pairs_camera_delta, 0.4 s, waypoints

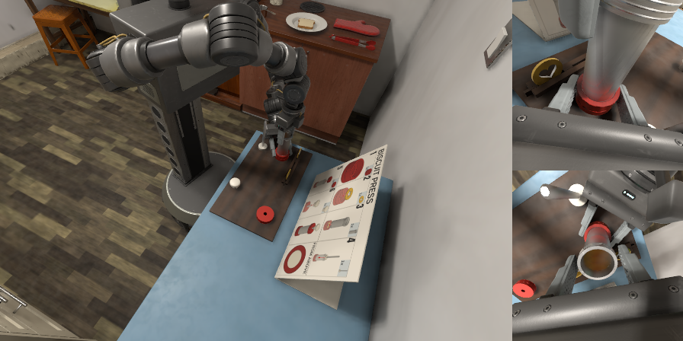R 111 -128 924, -6 59 81, 63 -60 49, 61. L 105 -70 1003, 13 97 -19, -98 11 -14, 56. Base. Camera 790, 5 -59 -81

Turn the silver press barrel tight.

R: position x=+0 y=+0 z=+0 grip=-49 | L: position x=+0 y=+0 z=+0 rotation rx=-0.1 ry=+0.0 rz=+0.1 grip=-10
